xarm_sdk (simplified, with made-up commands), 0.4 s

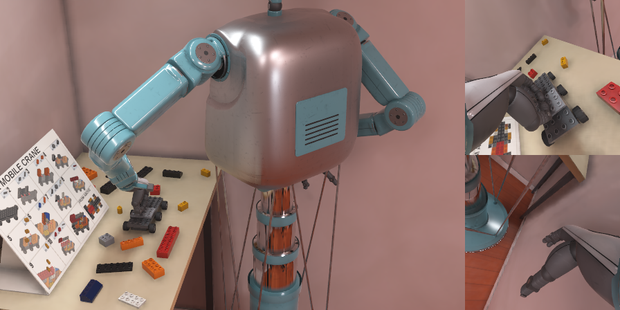R 93 -275 -11, -28 -30 -91, 87 33 -38, 96, tips 15 -12 123, 21 106 124, 4 106 125. L 228 333 45, 0 0 -100, -70 72 0, 0, tips 18 -36 106, 19 -57 108, 6 -43 75. Base. Camera -1142 999 982, 72 -53 -45, -59 -80 -1
right.set_servo_cartesian([92.9, -274.6, -11.4, -157.6, 9.9, 114.8])
right.set_gripper_position(850)
right.move_thumb(15.0, -12.0, 123.1)
right.move_index(21.2, 105.7, 124.2)
right.move_middle(4.0, 106.2, 125.3)
left.set_servo_cartesian([228.0, 333.5, 45.1, -179.8, -0.2, -135.9])
left.set_gripper_position(0)
left.move_thumb(17.7, -35.8, 106.2)
left.move_index(18.6, -56.9, 107.9)
left.move_middle(6.4, -43.2, 74.5)
base.move(0.0, 0.0, 0.0)

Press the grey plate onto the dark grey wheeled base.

right.set_servo_cartesian([93.0, -274.7, -11.3, -157.6, 9.9, 114.8])
right.move_thumb(15.0, -11.9, 123.1)
right.move_index(21.2, 105.6, 124.3)
left.set_servo_cartesian([224.7, 337.0, 23.3, -179.8, -0.2, -135.9])
left.move_thumb(17.8, -37.1, 106.4)
left.move_index(19.1, -57.5, 107.7)
